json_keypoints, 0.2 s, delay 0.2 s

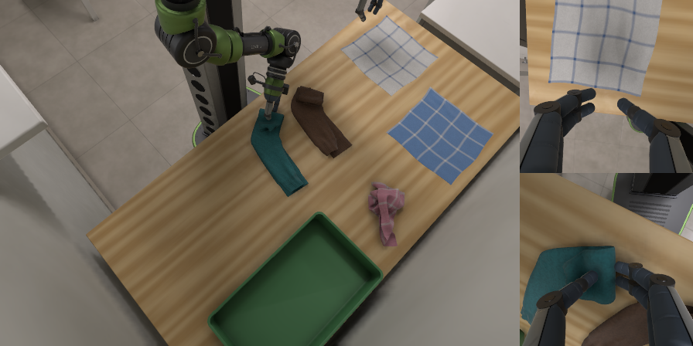R 198 -128 807, 5 -19 -98, -23 95 -20, 23, tips 0 -21 146, 12 20 146, -12 20 146. L 321 331 904, 21 2 -98, -28 -96 -8, 30, tips 0 24 145, 12 -23 146, -12 -23 146. Base. Camera 441 -624 1750, -16 29 -94, 86 51 1
{"right": {"points": [192.2, -104.6, 925.0, 203.0, -148.2, 811.7, 193.1, -107.1, 803.1], "thumb": [0.0, -20.6, 145.7], "index": [11.5, 19.7, 146.4], "middle": [-11.5, 19.6, 146.4]}, "left": {"points": [295.4, 329.2, 1021.2, 313.5, 306.9, 902.0, 327.6, 355.1, 905.8], "thumb": [0.0, 24.3, 145.2], "index": [11.5, -23.1, 146.3], "middle": [-11.5, -23.3, 146.4]}, "base": [0.0, 0.0, 0.000]}

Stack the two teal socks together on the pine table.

{"right": {"points": [202.0, -146.6, 926.5, 205.4, -162.6, 805.6, 195.2, -120.1, 807.6], "thumb": [0.0, -20.9, 145.8], "index": [11.5, 20.6, 146.5], "middle": [-11.5, 20.5, 146.5]}, "left": {"points": [295.4, 329.3, 1021.2, 313.5, 307.1, 902.0, 327.6, 355.0, 905.8], "thumb": [0.0, 24.0, 145.2], "index": [11.5, -22.9, 146.2], "middle": [-11.5, -23.6, 146.5]}}
